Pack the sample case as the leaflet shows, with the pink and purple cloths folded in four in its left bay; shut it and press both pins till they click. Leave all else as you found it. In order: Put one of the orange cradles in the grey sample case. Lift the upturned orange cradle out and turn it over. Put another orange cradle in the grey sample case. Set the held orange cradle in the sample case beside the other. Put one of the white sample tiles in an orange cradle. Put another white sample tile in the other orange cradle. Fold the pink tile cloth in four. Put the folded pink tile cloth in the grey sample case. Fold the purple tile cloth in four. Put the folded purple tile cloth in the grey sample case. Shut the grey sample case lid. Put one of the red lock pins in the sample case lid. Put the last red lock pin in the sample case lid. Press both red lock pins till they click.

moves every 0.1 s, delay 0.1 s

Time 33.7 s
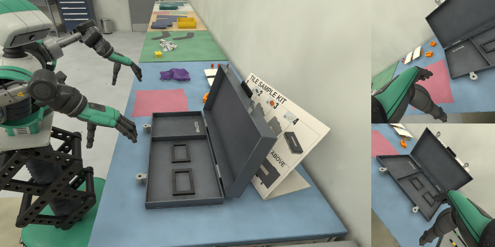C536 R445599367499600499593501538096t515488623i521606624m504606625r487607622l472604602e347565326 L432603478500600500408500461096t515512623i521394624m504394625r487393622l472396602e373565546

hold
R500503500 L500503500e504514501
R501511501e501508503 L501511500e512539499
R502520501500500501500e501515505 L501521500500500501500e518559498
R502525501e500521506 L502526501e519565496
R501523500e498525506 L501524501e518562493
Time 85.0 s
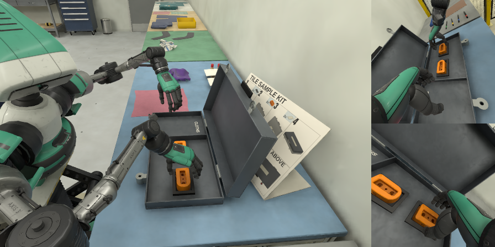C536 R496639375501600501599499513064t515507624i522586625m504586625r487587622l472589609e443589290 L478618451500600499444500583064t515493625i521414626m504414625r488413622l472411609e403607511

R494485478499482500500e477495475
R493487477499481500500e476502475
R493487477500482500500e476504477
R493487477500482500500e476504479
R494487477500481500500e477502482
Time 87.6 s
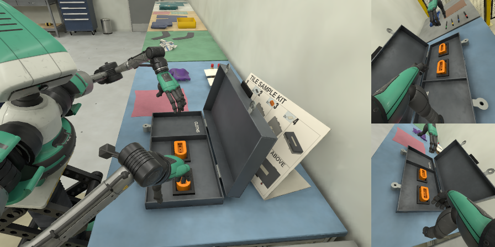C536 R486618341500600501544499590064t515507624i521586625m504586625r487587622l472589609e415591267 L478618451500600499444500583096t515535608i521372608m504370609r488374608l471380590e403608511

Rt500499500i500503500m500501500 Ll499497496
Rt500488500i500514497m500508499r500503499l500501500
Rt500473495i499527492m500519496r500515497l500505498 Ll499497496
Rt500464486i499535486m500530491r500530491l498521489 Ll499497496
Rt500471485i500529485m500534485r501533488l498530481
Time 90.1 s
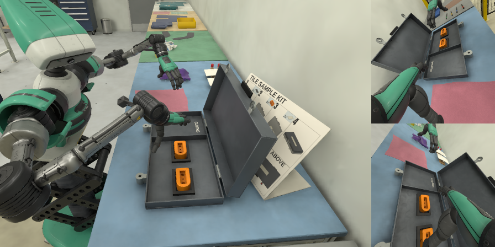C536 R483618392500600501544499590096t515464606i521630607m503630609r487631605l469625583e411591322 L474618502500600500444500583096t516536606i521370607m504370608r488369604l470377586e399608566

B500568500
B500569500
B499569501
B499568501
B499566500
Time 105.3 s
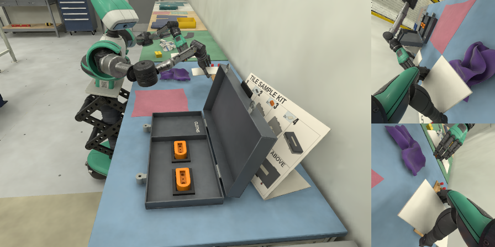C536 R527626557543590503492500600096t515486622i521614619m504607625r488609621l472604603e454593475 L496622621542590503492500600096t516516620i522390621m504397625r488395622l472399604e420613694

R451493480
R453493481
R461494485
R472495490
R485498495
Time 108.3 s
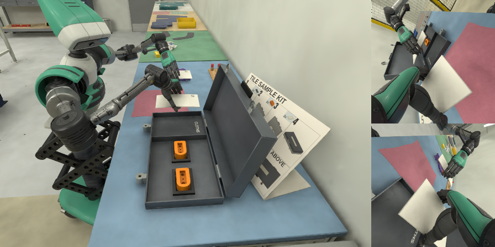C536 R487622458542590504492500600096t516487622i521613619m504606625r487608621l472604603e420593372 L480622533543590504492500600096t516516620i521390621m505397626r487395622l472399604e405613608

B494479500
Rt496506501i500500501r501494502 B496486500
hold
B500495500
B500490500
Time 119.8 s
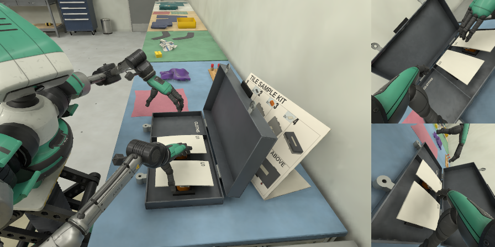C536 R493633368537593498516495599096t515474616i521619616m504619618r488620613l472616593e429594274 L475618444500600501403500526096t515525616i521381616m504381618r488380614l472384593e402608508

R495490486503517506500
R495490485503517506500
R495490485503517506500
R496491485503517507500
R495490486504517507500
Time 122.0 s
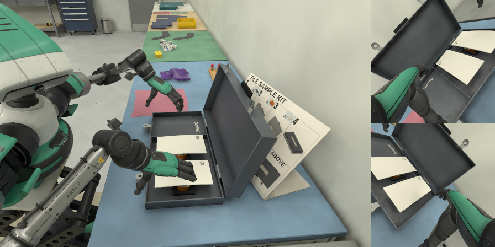C536 R484618345500600500591500542096t515474616i521619616m504619618r488620613l472616593e416591265 L475618444500600501403500526096t515525616i521381616m504381618r488380614l472384593e402608508

Lt501489505i500512506m500511506r500508505l500507506
Lt500491504m500509505r500508505l500507506
Li500503501r500508504l500507505
Ll500505503
hold
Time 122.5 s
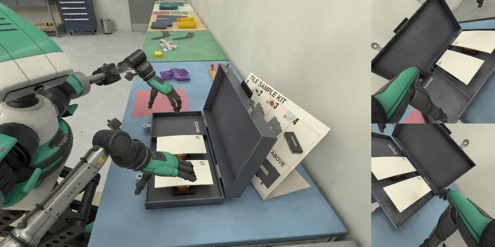C536 R484618345500600499591500542096t515474616i521619616m504619618r488620613l472616593e416591265 L475618444500600501403500526096t515513623i521394624m504393625r488391620l472394601e402608508

hold
Rt501501500i500499500
Rt501503502i500496503m500498501r500499501
Rt501508505i500492506m500494504r500496503l500498502
Rt502510506i500489506m500490506r500493505l500494505
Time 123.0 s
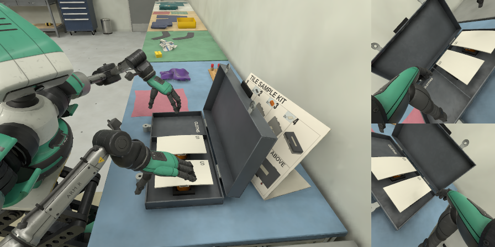C536 R484618345500600499591500542096t515475616i521618617m504619618r488620613l472616593e416591265 L475618444500600501403500526096t515512623i521394624m504394625r488393621l473399604e402608508

Rt501510505i500490505m500490506r500490506l499493506
Rm500493504r500492505l499493505
Rt498504502r500494503l500494504
hold
Rt499501500l501498502
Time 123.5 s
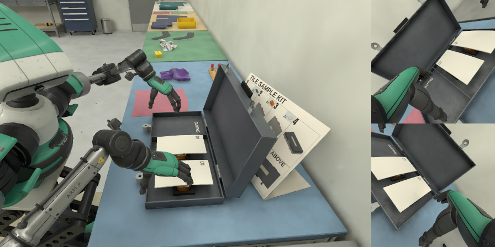C536 R484618345500600499591500542096t515487623i521606624m504607625r488608621l472606601e416591265 L475618444500600501403500526096t515512623i521394624m504394625r488393621l473399604e402608508

hold
B500503500
B500509500
B500517500
R499498503500500500500 B499524500
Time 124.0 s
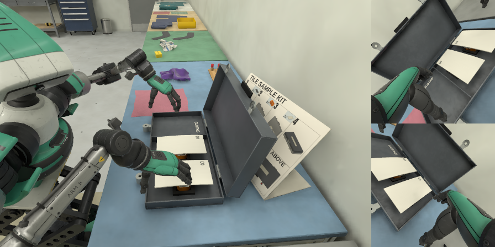C536 R484619346500600500591500542096t515488623i521606624m504607625r488607621l473603603e416591267 L475618446500600501403500526096t515512623i521394624m504394625r488393621l473399604e402608509

B499530500
B499536500
B500542499
B500548499
B499553500
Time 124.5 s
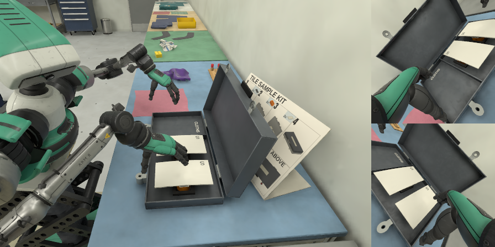C536 R482618362500600500591500542096t515488623i521606624m504607625r488607621l473603603e414591284 L473618462500600501403500526096t515512623i521394624m504394625r488393621l473399604e400608526

R500500502 B499557500
B499560499
B499563499
B499565499
B499566499
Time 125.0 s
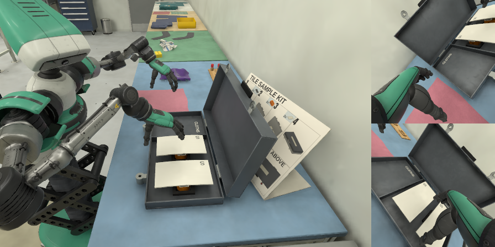C536 R478618396500600500591500542096t515488623i521606624m504607625r488607621l473603603e410591314 L470618496500600501404500526096t515512623i521394624m504394625r488393621l473399604e397608557

B498566500
B498566500
B499566499
B499564499
B499561500
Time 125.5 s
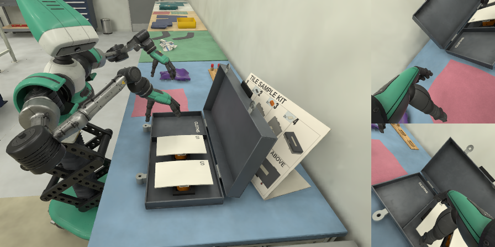C536 R475618431500600500591500542096t515488623i521606624m504607625r488607621l473603603e407591349 L466618531500600501404500527096t515512623i521394624m504394625r488393621l473399604e394608591

B499558500
B499555499
B499550499
B500544500
B500539500
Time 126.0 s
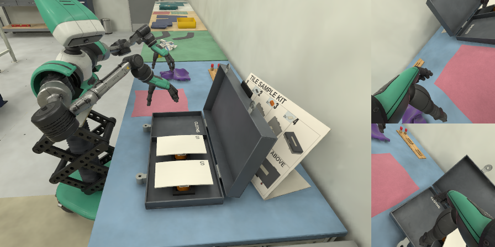C536 R472618460500600500591500542096t515488623i521606624m504607625r488607621l473603603e403591379 L464618560500600500404500527096t515512623i521394624m504394625r488393621l473399604e391608621

B499533499
B499526499
B500519500
B500513500
hold
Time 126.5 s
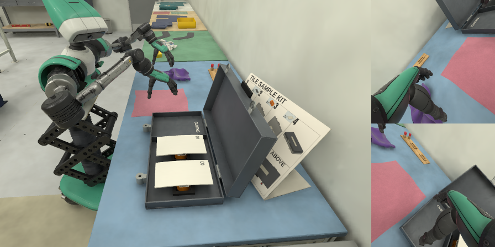C536 R470618474500600500591500542096t515488623i521606624m504607625r488607621l473603603e402591395 L462618574500600500404500527096t515512623i521394624m504394625r488393621l473399604e390608637

hold
hold
hold
hold
hold
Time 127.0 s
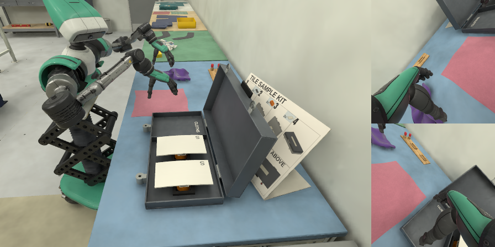C536 R470618474500600500591500541096t515488623i521606624m504607625r488607621l473603603e402591396 L463618574500600501404500527096t515512623i521394624m504394625r488393621l473399604e390608639

hold
hold
hold
hold
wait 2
R498506506500503500500t500503501i500497501m500496500r500496500l499499500 L499506493500497500500t500497501i500503501m500503500r500503500l499499499
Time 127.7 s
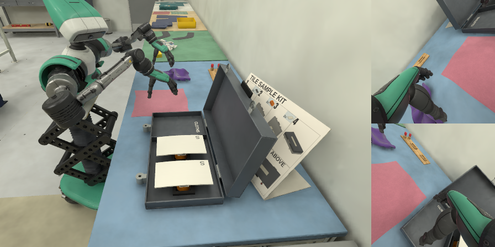C536 R470618475500600500591500542096t515488623i521606624m504607625r488607621l473603603e402591396 L463618574500600501404500527096t515512623i521394624m504394625r488393621l473399604e390608639

R497513512500506500500t500506502m500497500l500497502 L498512485500494500500t500494501i500506501l499501501
R496517514500507500500i500496501m500495500r500494500 L498515482500493500500i500506501m500505500r500505500
R497516514500507500500t500506501m501500500r500495500l500498501 L498515482500492499500t500494501i500506501m500505500r500505500l500502501
R496516514500506500500t500509501i500497501m500499500r500496500 L497515482500492499500m500505500r500505500
R496516514500506499500t500504500i500496500m500495500r500496500l500497501 L497516482500492500500t500495500i500505500m500505500r500505500l500503501
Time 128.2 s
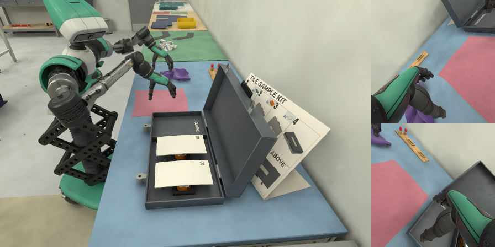C536 R469625480500600500595500533092t515494625i521601626m504602625r488600621l473599605e406592398 L462624567500600501401500517090t515505624i521401625m504399625r488399621l472401605e394611636

R496516514501507499500t500502500i500496500m500495500r500494500 L497516482500493500500i500505500m500505500r500505500l500503501
R496516515501507500500t500502499i500495499m500493500r500494500l500496502 L498515482499493500500t500497500i500504500m500505500r500505500l500501501
R496516515500507500500m500495500r500494500l500495502 L498515482500492500500t499496500i500504500m500505500r500505500l500504502
R496516514500507500500t500503500i500495500m500493500r500494500l500493503 L498515482500492500500t499496500i500505500m500505500r500505500l500507503
R496517513500507500500t500505500i500495500r500494500 L498516483500493499500m500505500r500505500
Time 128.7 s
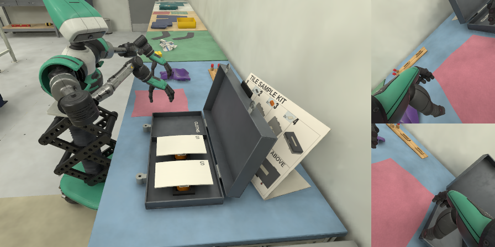C536 R467632487501600501598499522079t515501625i521595626m504596625r488593621l472595607e412593402 L461632559500600500400500504078t515500625i521408626m504406625r488406621l472404607e401616630

R497517512500506500500t500505500i500495500m500495500r500495500l500495501 L498516485500493499500t500497500i500505500m500505500r500505500
R497518510500505500500t500504500i500495500m500495500l500497500e511503509 L498517487500494500500t500496500i500504500m500505500r500505500l500503500
R498519508500504500500t500504500i500495500m500495500e509503508 L498519490500496500500
R498521506t500502500i500499500m500499500 L498522493500498500500t500496500
R499524503t500507500i500497500m500499500 L499524496t500499500i500501500
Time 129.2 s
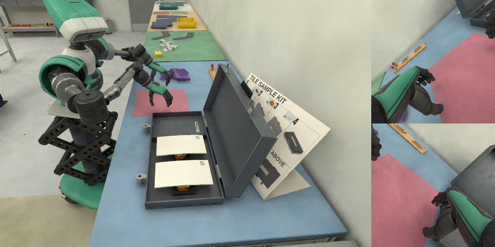C536 R466643493501600500599499510064t515507624i521586625m504586625r488585621l472587609e419595407 L460642550501600501400501491064t515493625i521415625m504414625r488415621l473414609e406622624

R499523501t500501500i500499500 L500523499t501494500i500504500m500502500
R500520500t500504500i500496500m500497500 L500520500t500501500i500501500m499500500
R500512500t500498500i500499500m500498500 L499512500t500496500i500502500m500502500
Rm500499500 Lt500501500i500498500m499500500
Ri500501500 Lm500499500
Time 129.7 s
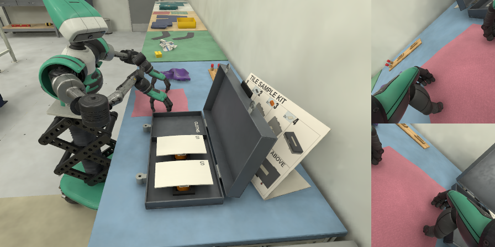C536 R466652494501600500599499510058t515511624i521583625m504584625r488585621l472587609e420599408 L460652549501600501400501491058t515490625i521418625m504416625r488415621l472413609e404626624

Rt500498500 Lt500503500m500499500
Lt500498500i500503500m500503500r500503500l500503500
R499504499t500498500 Lt500496500i500505500m500505500r500505500l500506500
R499502499t500502500i500497500m500498500r500497500l500496500 Li500505500m500505500
Rt500505500i500495500m500495500r500495500l500494500 Lt500495500i500505500m500505500r499505500l500505500
